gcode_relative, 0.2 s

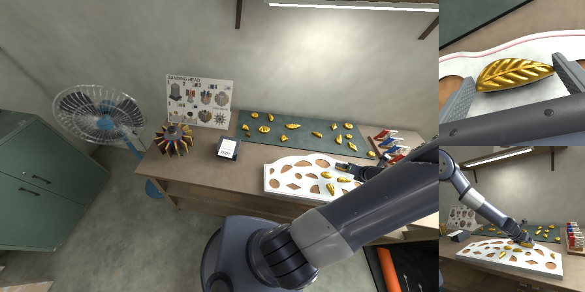R 498 -406 59, 66 -12 -75, -19 -98 -1, 99. Base. Camera 14 167 707, 60 12 -79, 19 -98 0

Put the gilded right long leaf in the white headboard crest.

G91 G1 X0.0 Y0.4 Z-5.7 A-0.4 B-0.6 C0.0 S94.4
